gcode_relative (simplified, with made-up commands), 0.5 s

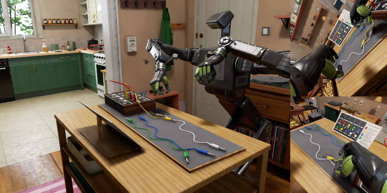R 509 74 128, -13 42 -90, 95 32 1, 13, tips 17 28 106, 18 67 108, 6 44 75, -10 40 66, -22 39 59. L 395 241 201, 21 27 -94, -97 16 -17, 13, tips 17 -27 107, 17 -67 108, 6 -44 74, -10 -40 66, -21 -39 60. Base. Camera 1173 1041 450, -47 -84 -27, -87 50 -3

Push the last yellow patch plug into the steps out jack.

T1 G91 G1 X9.2 Y28.4 Z-74.9 A-1.5 B-0.4 C3.8 S12.5
T2 G91 G1 X0.4 Y-0.8 Z0.3 A-0.1 B0.1 C0.5 S12.7
